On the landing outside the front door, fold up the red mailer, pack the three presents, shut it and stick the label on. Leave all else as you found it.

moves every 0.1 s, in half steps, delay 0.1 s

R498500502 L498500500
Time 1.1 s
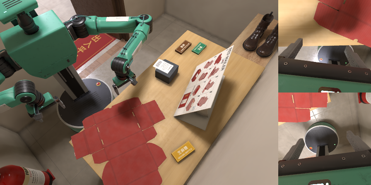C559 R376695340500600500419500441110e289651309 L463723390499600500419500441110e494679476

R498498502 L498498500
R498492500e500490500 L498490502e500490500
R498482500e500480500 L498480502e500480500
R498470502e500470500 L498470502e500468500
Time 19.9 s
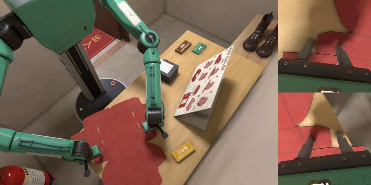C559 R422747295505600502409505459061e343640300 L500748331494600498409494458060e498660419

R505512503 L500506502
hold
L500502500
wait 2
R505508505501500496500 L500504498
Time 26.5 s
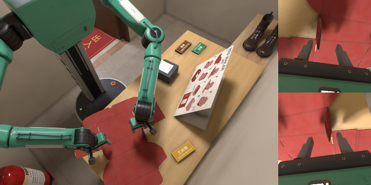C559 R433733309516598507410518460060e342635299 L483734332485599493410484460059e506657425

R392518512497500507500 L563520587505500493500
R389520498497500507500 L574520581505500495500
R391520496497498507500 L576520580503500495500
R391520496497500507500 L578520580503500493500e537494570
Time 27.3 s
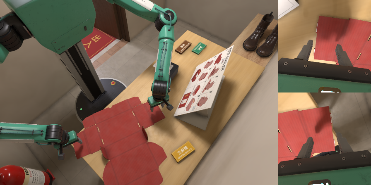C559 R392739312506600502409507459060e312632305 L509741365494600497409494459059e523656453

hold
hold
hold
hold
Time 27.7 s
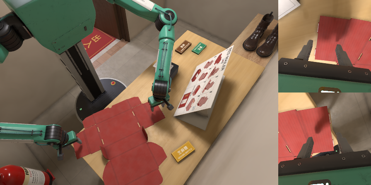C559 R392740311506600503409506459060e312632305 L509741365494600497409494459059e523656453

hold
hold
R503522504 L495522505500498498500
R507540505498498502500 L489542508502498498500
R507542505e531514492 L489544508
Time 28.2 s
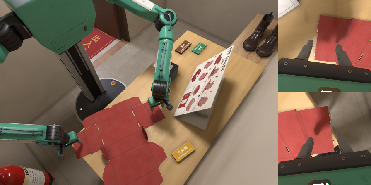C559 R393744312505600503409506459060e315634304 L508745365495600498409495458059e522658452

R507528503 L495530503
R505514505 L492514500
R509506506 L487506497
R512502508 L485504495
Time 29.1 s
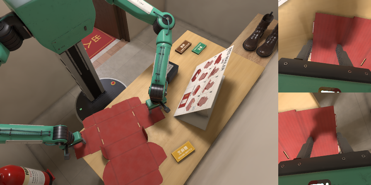C559 R395747313504600502409504459061e320636303 L506749365496600499409496458061e521660451

R514490507490500520500 L487490497508500480500
R514486507489498525500 L487486495511500475500
R514484507488498523500 L485486495511500475500
R516478509492500518500 L480480494508500482500e491482465
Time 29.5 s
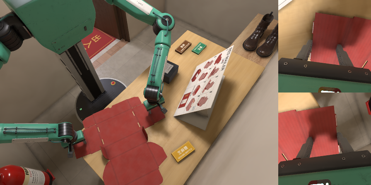C559 R396746313491600496409490459062e326636302 L506747365509599504410510458062e520658446

R519472510494500511500 L478474492504502489500
R525468513497500505500 L471468490501502496500
R523472514 L474470491
R498494500507498484500e464488503 L500494502493500516500
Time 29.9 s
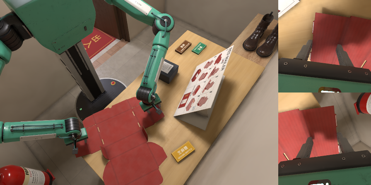C559 R398739314479597490411477460063e334635300 L504741364522597509412524459062e519653440

R471520488514498469500 L528522515486500530500
R467540487519500461500 L530542518483500538500
R480544494517500464500 L517542511483500536500
R500532500511500475500 L500534500486500523500
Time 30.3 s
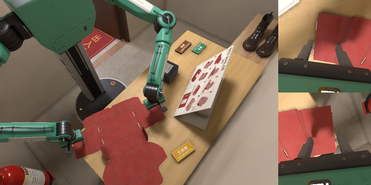C559 R394743312495600498409495458060e321634303 L507744365505600503409506458059e521656449

R511516506 L491518496494500511500
R514502509501500496500 L484502493
R512492510 L485492495498500502500
R512476508501500496500 L485476497496500503500
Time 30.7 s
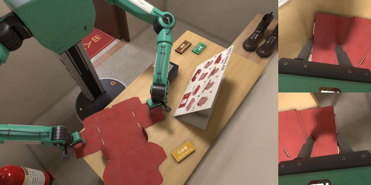C559 R396747312506600503410507458061e318636304 L506748365494600498409493458060e521660452

R516460509504500491500 L481460496495500507500e511482506
R523454514505500487500 L474454491494500511500
R532454518505500487500e492482500 L467456487493502514500
R541460522507500486500e502488498 L458462482493502516500
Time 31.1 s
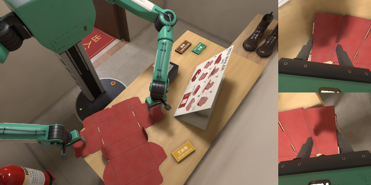C559 R397740313510599505410511459062e314633304 L504741364490599495410489458062e523657453

R550466524507500484500e507494496 L451468480493500516500
R550472524507500484500e507498496 L448472478493500516500
R550476526507500484500e515498495 L446476478493500514500
R550488526 L449488480496500509500
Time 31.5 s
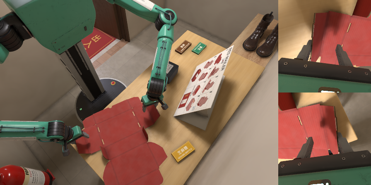C559 R407731318521597510412523459060e316631304 L494733359479597490412477459060e523657452

R548500525503500495500 L451500480
R548510523503500493500 L451512480497500507500
R541518522505500487488 L456518483495500513489
R532526518507500484500 L465526487491500516500
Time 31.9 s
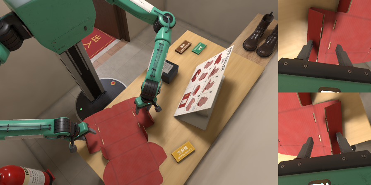C559 R416731322525596512412527460060e322633302 L485733355476596489413473459060e520658449

R526532515507500484492 L473534489493500514484
R517536511 L482538493494500509500
R510538508501500496500 L489538496
R507536505 L491536498498500502500
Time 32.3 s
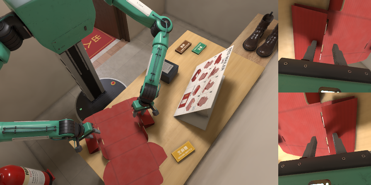C559 R422737325533593516415537461041e325638302 L480739353467593485416464461041e517665449

R507534505 L491532498
R503522504 L496522499
R498504500500500500504 L500504502500500498504e503494495
R482468493497500507500e487474497 L517468511503500493500
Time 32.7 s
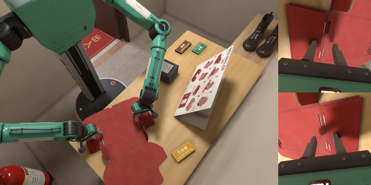C559 R423743325534593516416537461041e328642303 L478745352466593484416463461041e515668448

R462440485493500514514e473454496 L537438521507500486514
R439436482490500520500e463452499 L556436535510500480500
R424458489490500522500e460464504 L558458551512500477500
R429482523492500520500 L529482570510500480500
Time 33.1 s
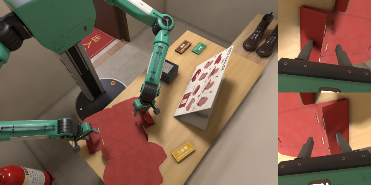C559 R414733322524596511412526460059e320633303 L487734357477597489412474459058e522657451

R443500561493500516500 L491500584507500484500
R448510584493500514500 L467512595505500487500
R455514587495500513500 L462516592505500487500
R474532581495500513500 L453534569506500489500
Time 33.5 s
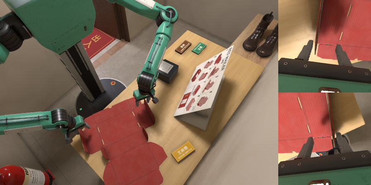C559 R403732332514599506410516459059e318633304 L486734372487599493410485459058e525656459

R494550569495500513500e568542492 L452548543506500489500
R502540540 L466540521505500493500
R501516516
hold
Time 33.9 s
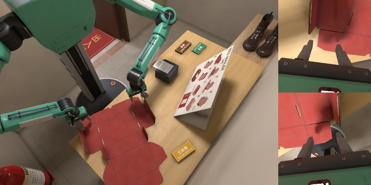C559 R401740345506600503409506459059e327640303 L477741382495600497409494458058e524660461

hold
R505522495498498500500 L501522494502500498500
R510542490498498502500 L501542487e487514478
R509542492 L498544490e488514482
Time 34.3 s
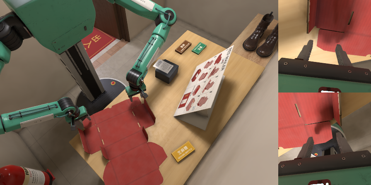C559 R401741345506600503409506458059e327641303 L477742382495600497409495458058e523661460

R505530497 L495530495
R505514505 L491514498
R510506508 L487504497
R512504508 L485504495
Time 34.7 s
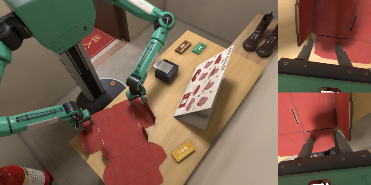C559 R403747345505600503409506458059e332645303 L476749380496600498409496458058e521663457

R511504506 L485504495
hold
R507502505
hold
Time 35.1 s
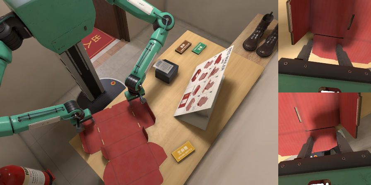C559 R404747345504600502409505458060e333645303 L475749380496600498409496458060e521664456

hold
R509496506494500509500 L489498496504500491500
R512490508490500520500 L487490497508498480500
R514488507489498525500 L487488495511500475500
R513486505488498523500e573498497 L485486495510500478500
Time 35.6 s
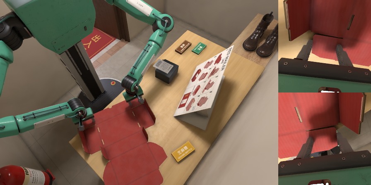C559 R404746345494600497409493458061e338646302 L475747379507600503410507457061e520663452

R514478507 L483478495506500489500
R514474507500500500500 L483474495500500500500
R498486500506500489500 L498486502494502511500
R482506493508500480500 L515508511490502519500
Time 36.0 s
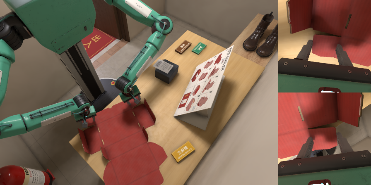C559 R405742346487599494410486458059e345644301 L474743379513599506410515458059e519661447

R478524492513500473500 L519526512487500527500
R485530497514500470500 L512528508486500530500e517510560
R500522500510500478500 L500522500488500523500e507508535
R511512506505500487500 L489512496494500511500
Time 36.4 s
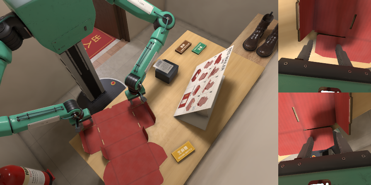C559 R402746344505600502409505458059e330644303 L477748380496600498409495458058e522663458

R516502509 L485504495
R512496508 L487494495498500500500
R510480508501500496500 L487478495497500505500
R514464509504500491500 L482464493496500509500
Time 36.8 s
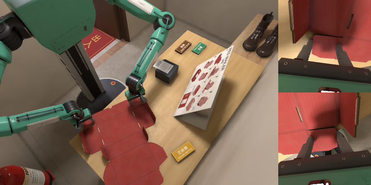C559 R404746345506600503410507458061e331645303 L475747380494600497410494458060e521663457

R523456514506500489500e493478495 L476458491494500511500
R530456516505500487500 L467458488493500514500
R541462520507500484500 L458462484493502516500
R546468523507500484500 L453470481493502516500
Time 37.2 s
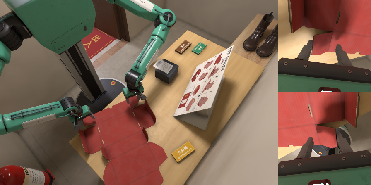C559 R409736348515599507410516459060e329641302 L470738377485599493411484458059e523661458

R548472523507500484500 L451472480493500514500
R546478525507500486500 L451478480493500514500e493504485
R546488525504500491500 L453488479
R546498523 L455498479497500505500
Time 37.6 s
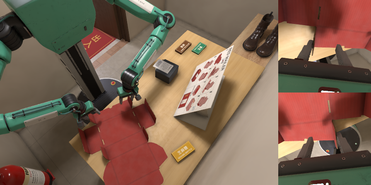C559 R419731352524597511412526459059e333642302 L460733372477597489412475459059e521662455

R543508522503500493500e541514500 L455508481497500507500
R539516520506500489490 L459516482494500511490
R530526518507500484500 L467526487493500514500
R521534514505500487489 L474534491493500514491
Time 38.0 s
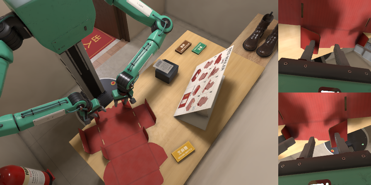C559 R428734356530594514414533460049e339646302 L452736368470595486414467460049e517667452

R514542509504500491500 L483540495496500509500
R509542506 L489542498497500505500
R505530503502500498500 L496530499
R496506499500500500509 L500510502500498500503
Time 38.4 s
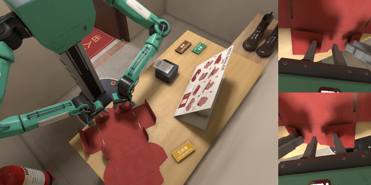C559 R430741357534593516416537461040e340650304 L449743367466593484416463461040e515671453

R476468491494500509500 L509484504501498496500
R455440481490500519508e487448484 L516466509504500491506
R441450473483500518500e481450488 L525460513505500487500
R437478474477502515500 L530464518505500487507
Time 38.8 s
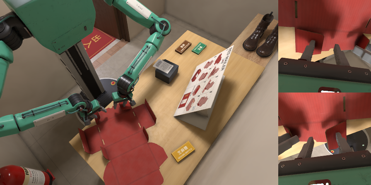C559 R424734355527596512413529460057e338646302 L451739368470594486415467460049e516669453

R454498485471504508500 L537474521505500487500e521466502
R474506495467504501495 L539482520505500487500
R488510500464502495500 L538492517503500485500
R492510502464502493493 L531496510501500484500
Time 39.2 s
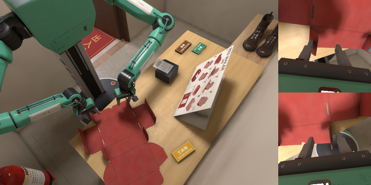C559 R416734352523597491411517457052e336645302 L459733372480597489412477459056e520663454

R493506504463504491500 L522500506499500484500
R490506502463504491497e533540513 L515500501497498484500
R491506504464504493500e537540513 L512498498494498483500
R493506504464504493497e538544517 L511496496494498483500
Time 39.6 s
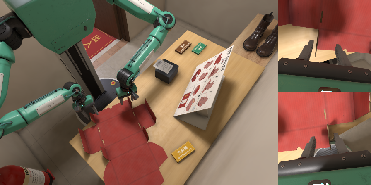C559 R414735352527590466411510456046e341653304 L464733373491599488410487458056e521661454

R493506504464504493500e537546519 L510498498494498483500
R490506502464504493497e537546521 L510500498494498483500
R491506504464504493500e537546523 L510498498492500483500
R491504504466504493500e535542523 L509498496493500485500
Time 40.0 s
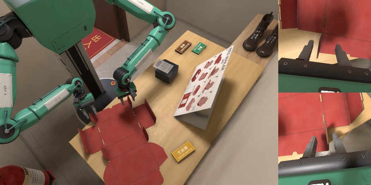C559 R412736352530575441410502457040e351664309 L467732372505598482409497458056e521659451

R495502503478502494500 L506498499496500491500
hold
hold
hold
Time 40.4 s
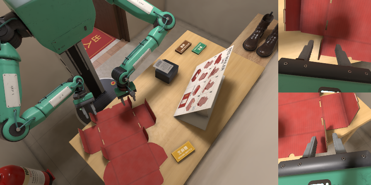C559 R412736352532568434410501457040e353668311 L467732371509598481409500458056e521659451

hold
hold
L500502500
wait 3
R504506497500500500487 L510506478491500496500
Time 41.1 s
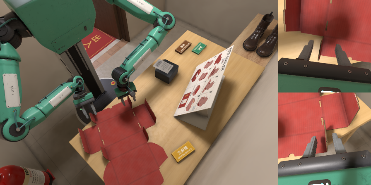C559 R412736352531568434410501457040e353668311 L468732371509598481409500458056e521659451

R507510492500500500476 L521512455481500490500
R506512491 L527516443477498488500
R505510493500500500493 L527516443475500489500e492510491
L527514443475500489500e492510491
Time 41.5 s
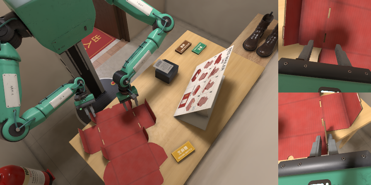C559 R413738351531568434410500457009e353667311 L472734362515594469409500458056e520661449

R500502500500500500491 L527512443475500487500e490514492
L527514443475500487500e487518495
L524512448475500489500e487518495
L516508468484500493500
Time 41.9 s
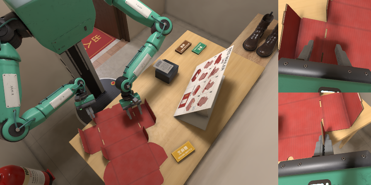C559 R413738350531569434409500458002e353667311 L478737350522586453409501458056e517663448

hold
hold
hold
R501498496513500505500
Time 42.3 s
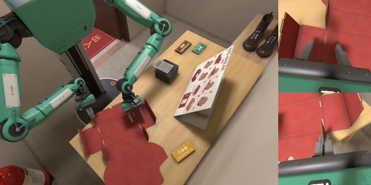C559 R413738350531569434409500458002e353667311 L479738347524583449409500458056e516665447

R504494491527500513500
R504492489536500517500e472446471
R504494489536500517500e474444473
R506494489536500517500
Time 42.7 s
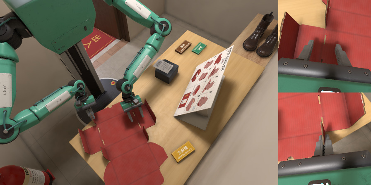C559 R414737348525582448410500457002e349661308 L479738347524583449409500458056e516665447

R505496487537500519500
R505498487539500519500
R505498487538502517500
R505500487536502517500
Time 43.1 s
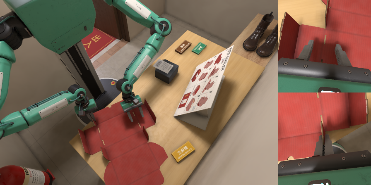C559 R416735345513596475410501457002e342649303 L479738347524583449409500458056e516665447

R505502487537500519500e494466489
R507502486537500519500e502470491
R507504484536502517500
R505506485536502517500
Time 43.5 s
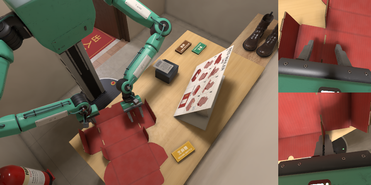C559 R417735342501600500409501458002e342643301 L479738347524583449409500458056e516665447

R505508487536500517500
R506508489534500517500
R506510489534500517500
R503512487534500517500
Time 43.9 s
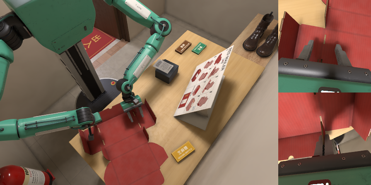C559 R419735339489596526409501458002e344643301 L479738347524583449409500458056e516665447

R505512487534500517500
R504514489534500517500
R504516489534500517500
R502516491534500517500
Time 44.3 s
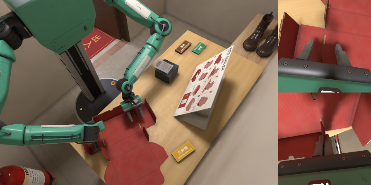C559 R420737336478583550409501458002e350649303 L479738347524583449409500458056e516665447

R504516491530500516500 L498504500
R501512496519500510500 L500518500
L500534502
L498542502
